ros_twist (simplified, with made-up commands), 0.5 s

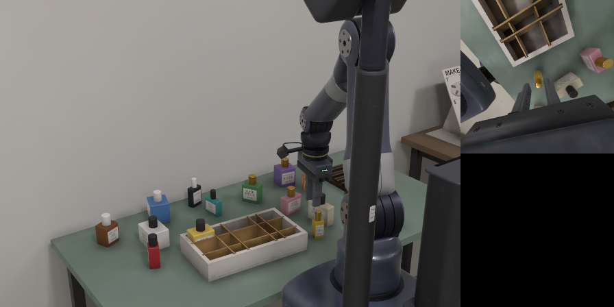R 351 -83 120, 0 1 -100, 97 -23 0, 29. Base. Camera -799 908 899, 77 -49 -39, -55 -84 -2

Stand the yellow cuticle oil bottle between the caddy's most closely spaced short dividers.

twist: {linear: {x: -0.012, y: -0.026, z: -0.023}, angular: {x: 0.00, y: 0.01, z: -0.03}}
gripper: {position: 0.029}
cmd_vel: {linear: {x: 0.000, y: 0.000}, angular: {z: 0.000}}
